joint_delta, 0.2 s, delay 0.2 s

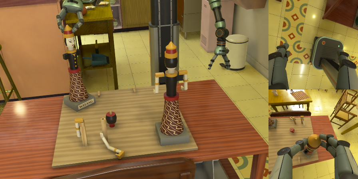R joints 33 44 80 32 -70 86, 669 -573 1203, 68 -23 -70, -14 -97 18, 30, tips 0 -22 145, 12 24 146, -12 25 147. L joints -40 17 72 56 -20 62, 107 339 679, 29 -13 -95, 16 -97 19, 126, tips 0 75 145, 12 -74 147, -12 -74 147. Torso joints 885. Base. Camera 1996 -422 1571, -88 8 -46, 12 99 -6

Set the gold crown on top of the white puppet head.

R499500500499501500527t500485500i500513500m500509500 L500500500501500500500 B500500500
